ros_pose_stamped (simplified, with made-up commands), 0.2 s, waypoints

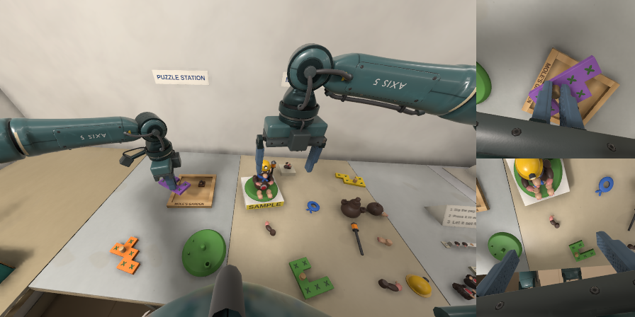R 397 -128 238, 0 0 -100, 0 -100 0, 110. L 487 196 98, 0 0 -100, 98 21 0, 12. Base. Camera 116 -4 488, 79 -4 -62, -5 -100 0
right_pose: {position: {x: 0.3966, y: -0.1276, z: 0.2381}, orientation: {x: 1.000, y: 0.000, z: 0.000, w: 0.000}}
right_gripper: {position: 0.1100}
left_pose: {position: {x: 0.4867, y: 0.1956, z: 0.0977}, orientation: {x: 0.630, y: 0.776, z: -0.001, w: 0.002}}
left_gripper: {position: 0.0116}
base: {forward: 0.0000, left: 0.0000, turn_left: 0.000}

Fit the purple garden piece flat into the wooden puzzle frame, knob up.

right_pose: {position: {x: 0.3965, y: -0.1276, z: 0.2381}, orientation: {x: 1.000, y: 0.000, z: 0.000, w: 0.000}}
left_pose: {position: {x: 0.4864, y: 0.1637, z: 0.0973}, orientation: {x: 0.527, y: 0.850, z: -0.003, w: 0.004}}
left_gripper: {position: 0.0000}
base: {forward: -0.0002, left: 0.0002, turn_left: 0.000}
